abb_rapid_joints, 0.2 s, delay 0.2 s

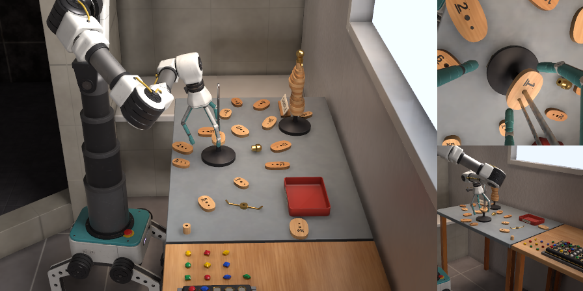R joints 59 39 -98 130 41 -83 86, 427 -54 84, 22 4 -97, 96 15 23, 103, tips 0 -64 200, 48 27 200, -48 26 200. Torso joints 481. Base. Camera 720 -1942 1285, -12 83 -54, 99 14 0
MoveAbsJ [59.5,39.5,-98.4,129.6,40.6,-83.3,85.9], vmax, fine, tool0;
g_MoveTo 103.0;
Set_thumb [0.0,-63.8,199.9];
Set_index [48.1,27.0,199.8];
Set_middle [-48.1,26.2,200.0];
Set_torso [481.3];
Set_base [0.0,0.0,0.0];

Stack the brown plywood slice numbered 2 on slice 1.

MoveAbsJ [63.2,40.5,-100.9,137.7,45.5,-87.0,77.1], vmax, fine, tool0;
g_MoveTo 110.3;
Set_thumb [0.0,-61.9,199.9];
Set_index [53.1,30.3,199.7];
Set_middle [-53.7,30.3,199.9];
